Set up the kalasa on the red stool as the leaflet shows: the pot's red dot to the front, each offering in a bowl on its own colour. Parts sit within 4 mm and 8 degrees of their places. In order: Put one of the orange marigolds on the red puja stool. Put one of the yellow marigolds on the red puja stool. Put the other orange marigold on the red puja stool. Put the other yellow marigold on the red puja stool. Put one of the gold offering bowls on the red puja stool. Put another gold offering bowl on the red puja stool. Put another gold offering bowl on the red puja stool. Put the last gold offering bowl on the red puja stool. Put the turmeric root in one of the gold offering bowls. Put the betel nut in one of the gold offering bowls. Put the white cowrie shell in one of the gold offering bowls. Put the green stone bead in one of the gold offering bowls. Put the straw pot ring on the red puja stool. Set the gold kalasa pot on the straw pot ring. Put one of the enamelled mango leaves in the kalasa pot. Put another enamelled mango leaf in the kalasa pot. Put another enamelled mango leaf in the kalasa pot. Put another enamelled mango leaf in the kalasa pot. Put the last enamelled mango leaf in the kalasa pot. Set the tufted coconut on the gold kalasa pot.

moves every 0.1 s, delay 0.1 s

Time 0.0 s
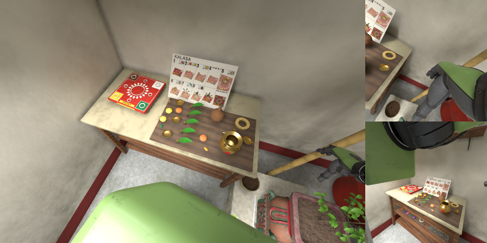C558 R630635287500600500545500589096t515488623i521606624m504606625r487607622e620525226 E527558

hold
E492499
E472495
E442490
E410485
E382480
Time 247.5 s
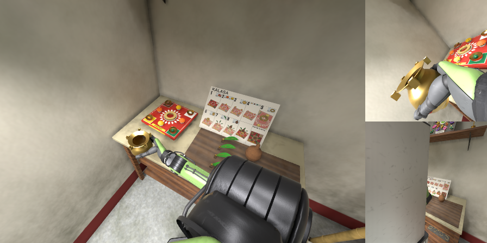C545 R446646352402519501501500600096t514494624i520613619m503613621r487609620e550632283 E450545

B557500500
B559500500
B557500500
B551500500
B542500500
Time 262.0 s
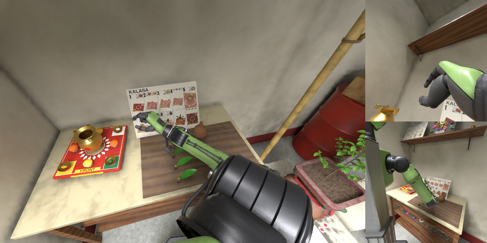C545 R447614363406528521478406524010t516527623i516560623m506544573r490540565e552623304 E450545

R524482489530489488500t499498502i499509502m500500502r500500501
R522483488529487488500i499506501
R520484488529486488500m500500501
R517484488528485488500
R515485487527483488500
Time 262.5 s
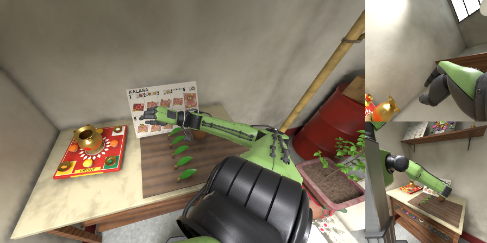C545 R460605357409538518458417463014t515526625i515567625m506544575r490540566e571596320 E450545

R513486486526482488500
R512486486525480488500
R511486486523478488500
R510487486522477488500
R508487485521476488500
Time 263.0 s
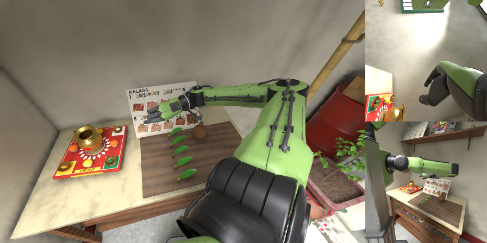C545 R467598349415552506467456417015t515526625i515567625m506544574r490540566e572560333 E450545

R506487484519474488500
R505487484517473488500
R504488484515472488500
R503488484513472487500
R501489484511472487500
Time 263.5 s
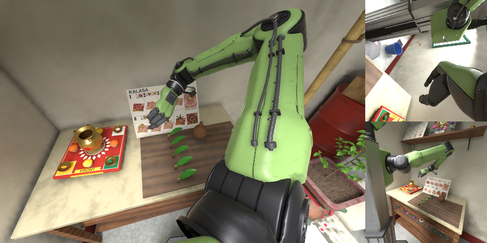C545 R470592340430571487509491401015t515526625i515567625m506544574r490540566e553524338 E450545

R500490484508474488500
R499492488505481491500
R499495493503488494500
R501498497
hold
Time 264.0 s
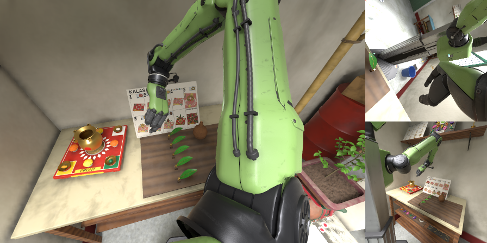C545 R471588333451583474543497410015t515526625i515567625m506544574r490540566e528505334 E450545

hold
R500500500500500500500
B500500498
B500500488
B500500471
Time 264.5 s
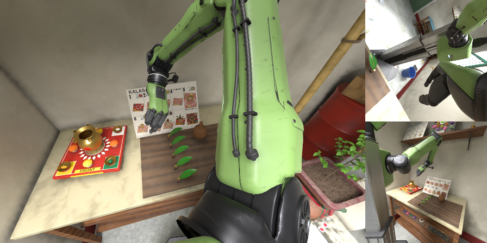C545 R471588333451583474543497410015t515526625i515567625m506544574r490540566e527504334 E450545

B500500456
B500500450
B500500455
B500500471
hold
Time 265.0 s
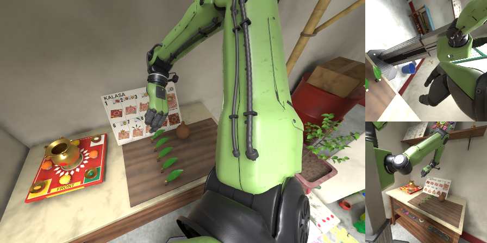C545 R471588333451583474543497410015t515526625i515567625m506544574r490540566e525504334 E450545

hold
hold
hold
hold
hold
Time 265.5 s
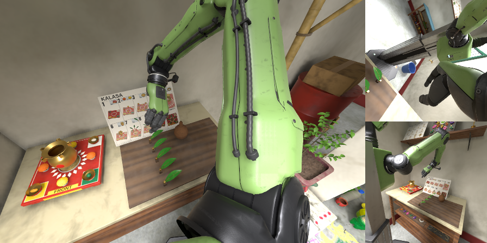C545 R471588333451583474543497410015t515526625i515567625m506544574r490540566e527504334 E450545

R500502500
R499506500e500506500
R500511500e501511499
R500515500e501516499
R500518500e501519500
